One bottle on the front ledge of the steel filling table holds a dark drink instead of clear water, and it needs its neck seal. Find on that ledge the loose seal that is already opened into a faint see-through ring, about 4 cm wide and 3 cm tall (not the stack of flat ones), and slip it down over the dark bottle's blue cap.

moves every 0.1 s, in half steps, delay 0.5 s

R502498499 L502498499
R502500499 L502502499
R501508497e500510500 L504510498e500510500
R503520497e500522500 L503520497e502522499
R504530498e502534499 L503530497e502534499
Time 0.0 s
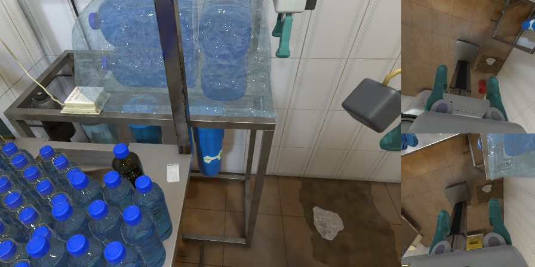C545 R540562374500600500512500599072e602470347 L550555289500600500512500599072e608464251

R502538499e500540500 L502538499e500540500
R502548499e496546502 L502548499e496544502
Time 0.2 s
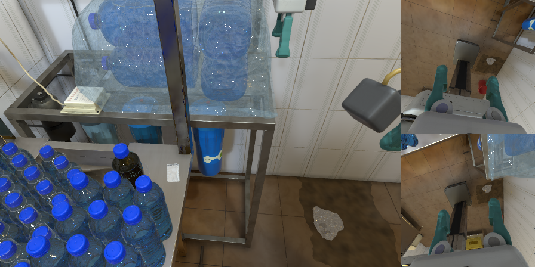C545 R540562374500600500512500599072e602470347 L550555289500600500512500599072e608464251

R501554497e495546502 L502554499e495546502
R504550498e496546502 L501550497e496544502
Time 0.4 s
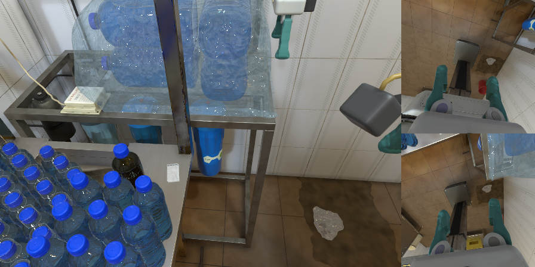C545 R540564374500600500512500599072e601470347 L551557289500600500512500599072e608465251

R504544498e500544500 L501544497e500544500
R504540498e500544500 L504540498e502544499
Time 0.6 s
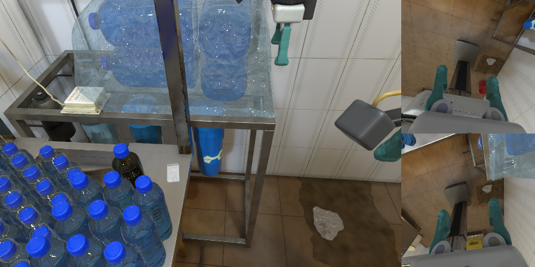C545 R540567374500600500512500599072e601473347 L551560289500600500512500599072e608468251

R503540497e500544500 L504542498e500544500
R501540497e500544500 L504540498e500544500
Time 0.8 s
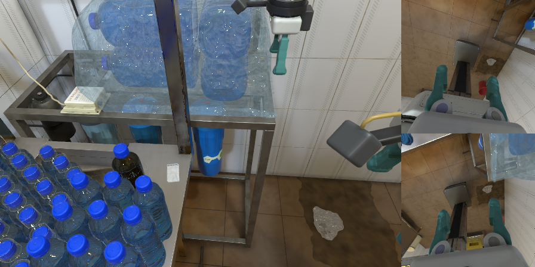C545 R540573374500600500512500599072e601478347 L551565289500600500512500599072e608473251

R502542499e500544500 L501542497e500544500
R502544499e498544501 L501544497e498544501
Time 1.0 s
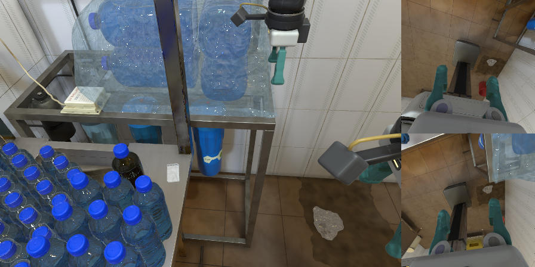C545 R540578374501600500512500599072e601483347 L550571289501600500512500599072e607477251

R502542499e500544500 L502544499e498544501
R501540497e500544500 L502542499e500544500
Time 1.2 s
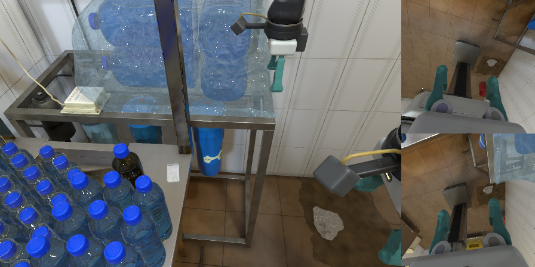C545 R540582374500600500512500599072e601487347 L551575289500600500512500599072e607482251

R501542497e500544500 L502542499e500544500
R502542499e500544500 L504542498e500544500
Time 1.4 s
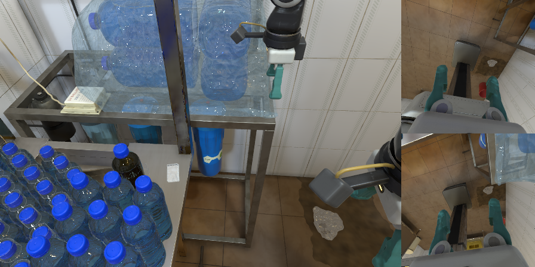C545 R540587374500600500512500599072e601492347 L551579289500600500512500599072e607487251

R502542499e500544500 L504542498e500544500
R502538499e502542499 L501540497e502544499
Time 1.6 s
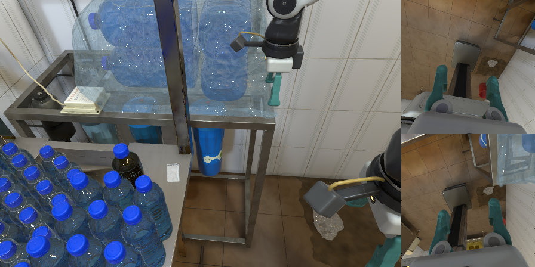C545 R540592374500600500512500599072e601497347 L550584289500600500512500599072e607491251

R504540498e502544499 L501540497e500544500
R504542498e500544500 L502542499e500544500
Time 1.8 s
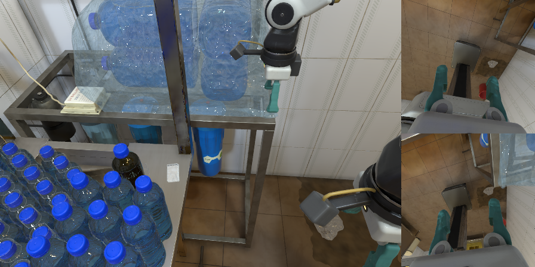C545 R540596374500600500512500599072e601501347 L550589289500600500512500599072e607496251

R501544497e498544501 L502544499e498544501
R501540497e500544500 L502542499e500544500
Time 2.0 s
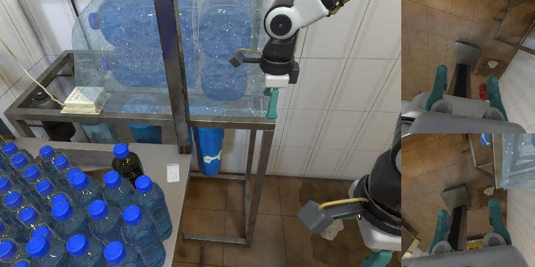C545 R540601374500600500512500599072e601506347 L551593289500600500512500599072e607500251

R502534499e504542498 L501536497e504544498
R502526499e505540498 L502528499e507542497
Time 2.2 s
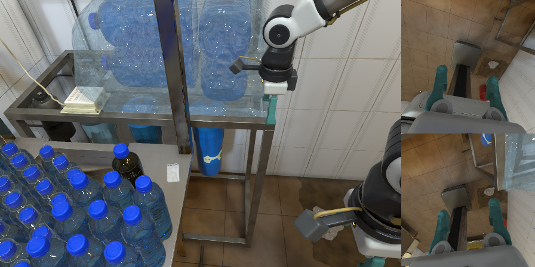C545 R540605374500600500512500599072e601510347 L550598289500600500512500599072e607505251

R502516499e504526498 L504516498e505528498
R502506499
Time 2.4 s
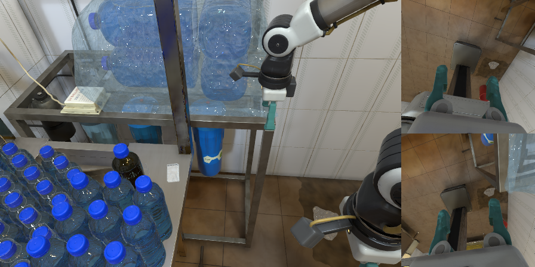C545 R540609374500600500512500599072e601515347 L551602289500600500512500599072e607509251

hold
hold
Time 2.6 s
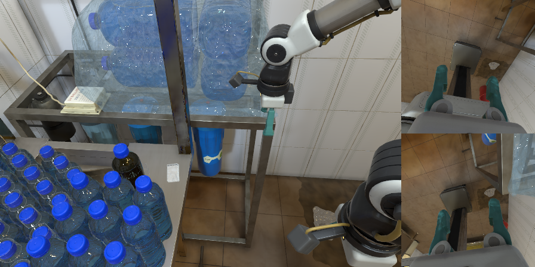C545 R540614374500600500512500599072e601519347 L550607289500600500512500599072e607514251

hold
hold
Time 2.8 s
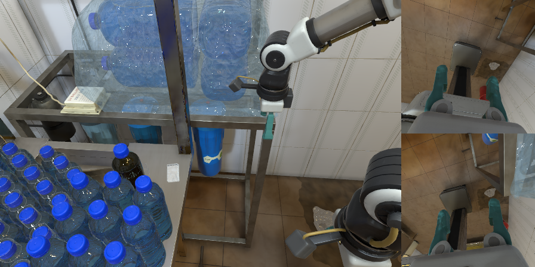C545 R540616374500600500512500599072e601523347 L550609289500600500512500599072e608518251

R478502494503502512494
R452506491505502526489
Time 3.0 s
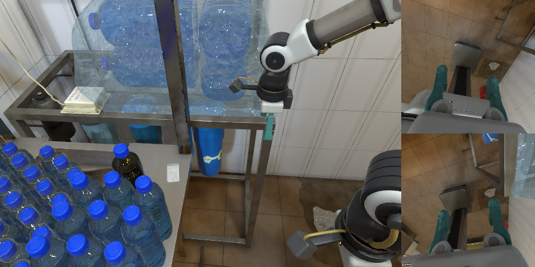C545 R540617374500600500512500599072e602525347 L551609289500600500512500599072e608520251

R424510486506502532500
R407512482506504532483
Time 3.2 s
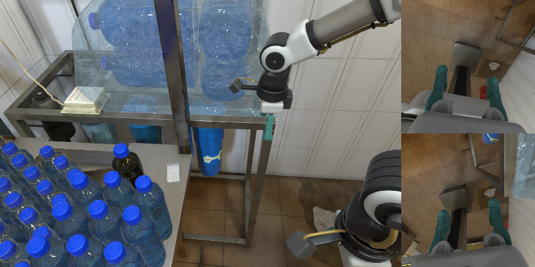C545 R540617374500600500512500599072e602525347 L551610289500600500512500599072e608519251

R393514480506504532500
R386516480506504532500
R382516480505504535500 L502500499
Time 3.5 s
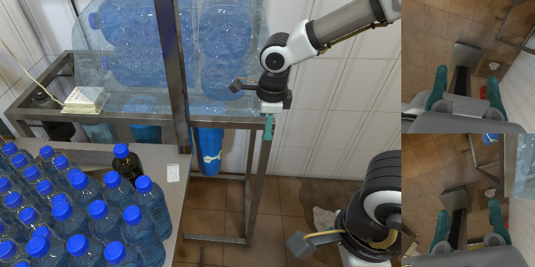C545 R538617374498600500513500599072e601525347 L551610289500600500512500599072e608519251

R382516480505504535500
R383516482506502534500
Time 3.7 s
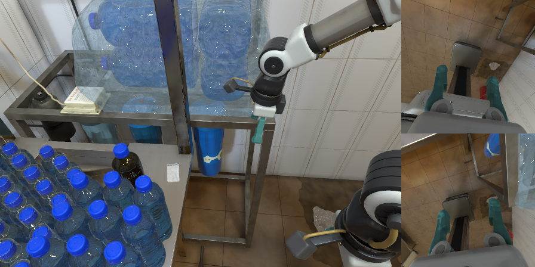C545 R531618373487599502514499599068e600525347 L551610289500600500512500599072e608519251

R383520484506502534500
R383526488506504534500
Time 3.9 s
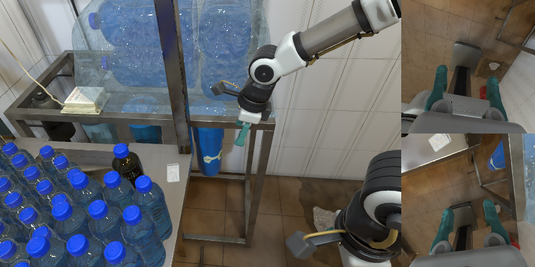C545 R520620371477597505515499599055e595528347 L551610289500600500512500599072e608519251

R388532493506504534500
R401534498505502526500
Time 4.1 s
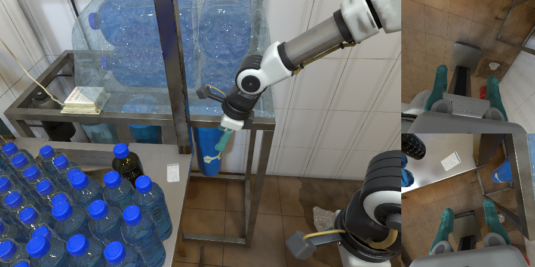C545 R508622370466594507517499599055e589531348 L551610289500600500512500599072e608519251

R419532501504500518500
R443526504
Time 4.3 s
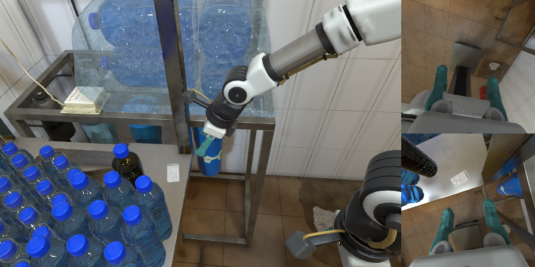C545 R496624368456589509518499598055e583536348 L551610289500600500512500599072e608519251

R460520504501500506500
R477512503
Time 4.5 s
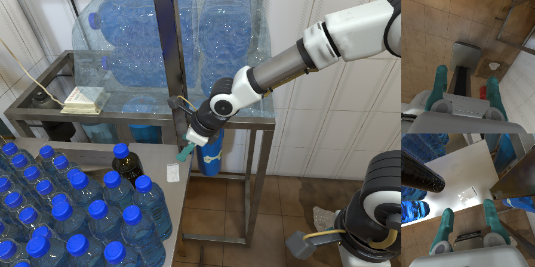C545 R483627367447584511520499598055e577542347 L551610289500600500512500599072e608519251

R487506501
R496502500
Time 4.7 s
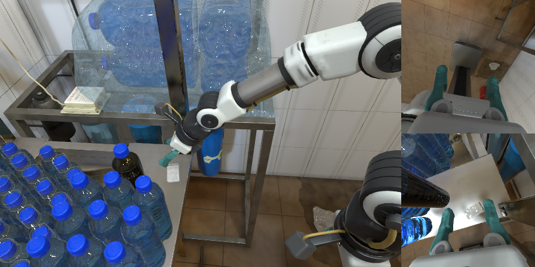C545 R473631367439578513520500598055e570550346 L550610289500600500512500599072e608519251

hold
hold
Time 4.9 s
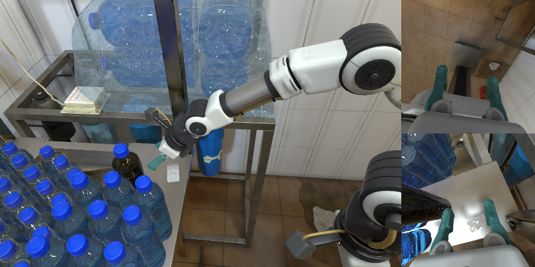C545 R466634367437576514520500598055e566556346 L550610289500600500512500599072e608519251

hold
R502498499
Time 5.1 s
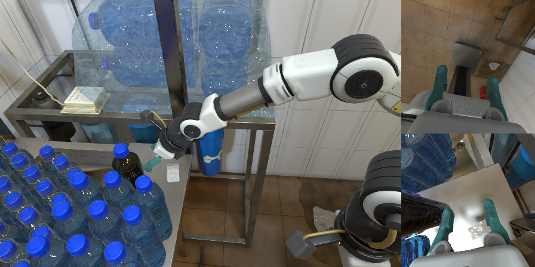C545 R463635368436576513521500598055e565560347 L551610289500600500512500599072e608519251

hold
R504496498
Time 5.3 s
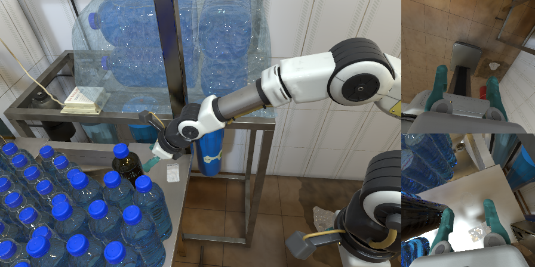C545 R462636368436575514520500598055e564561347 L551610289500600500512500599072e608519251

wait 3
R485506500
R469516503
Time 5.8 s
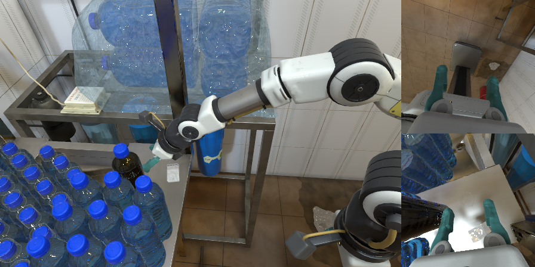C545 R462636368436575514520500598055e564561347 L551610289500600500512500599072e608519251

R462532504
R464540503
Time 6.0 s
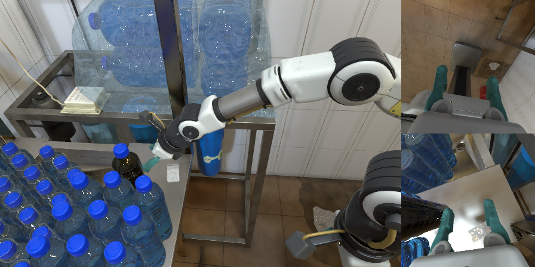C545 R462636368436575514520500598055e565561347 L551610289500600500512500599072e608519251

R477542502
R491538500
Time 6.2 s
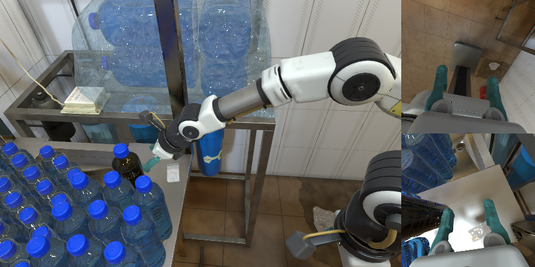C545 R462636368436575514520500598055e564561347 L551610289500600500512500599072e608519251

R499528498
R502518499
